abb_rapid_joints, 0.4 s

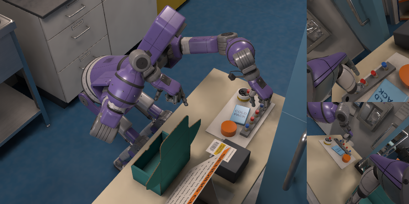R joints 165 53 -53 106 104 -112 40, 449 -204 210, 0 0 -100, 94 34 0, 72, tips 15 -12 123, 16 106 124, 6 44 74, -10 40 66. L joints 150 22 -72 74 70 -91 44, 695 63 84, 0 0 -100, -100 9 0, 13, tips 15 -27 124, 15 -67 126, 6 -43 74, -10 -40 66. Torso joints 108. Base. Camera 1036 -1003 1275, -44 52 -73, 80 60 -6
T_ROB_R: MoveAbsJ [164.7,53.4,-53.1,105.9,103.7,-112.4,40.2], vmax, fine, tool0;
T_ROB_R: g_MoveTo 72.0;
T_ROB_R: Set_thumb [15.1,-12.2,123.0];
T_ROB_R: Set_index [15.6,105.5,123.8];
T_ROB_R: Set_middle [5.9,43.9,73.9];
T_ROB_R: Set_ring [-10.2,39.8,66.5];
T_ROB_L: MoveAbsJ [149.7,22.0,-71.9,74.2,69.8,-91.0,44.3], vmax, fine, tool0;
T_ROB_L: g_MoveTo 13.3;
T_ROB_L: Set_thumb [14.7,-26.9,124.0];
T_ROB_L: Set_index [15.1,-67.0,125.5];
T_ROB_L: Set_middle [6.0,-43.4,73.7];
T_ROB_L: Set_ring [-10.0,-40.4,65.9];
Set_torso [108.1];
Set_base [0.0,0.0,0.0];

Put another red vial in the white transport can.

T_ROB_R: g_MoveTo 71.8;
T_ROB_R: Set_thumb [14.9,-12.0,123.1];
T_ROB_R: Set_index [15.8,105.6,124.2];
T_ROB_R: Set_middle [6.0,43.9,73.8];
T_ROB_R: Set_ring [-10.2,39.8,66.4];
T_ROB_L: MoveAbsJ [148.9,22.6,-72.2,75.5,69.3,-90.4,45.2], vmax, fine, tool0;
T_ROB_L: g_MoveTo 13.2;
T_ROB_L: Set_thumb [14.8,-26.7,124.0];
T_ROB_L: Set_index [14.9,-66.6,125.5];
T_ROB_L: Set_middle [5.8,-43.6,74.0];
T_ROB_L: Set_ring [-9.9,-40.4,66.0];
Set_base [-0.2,0.0,0.0];
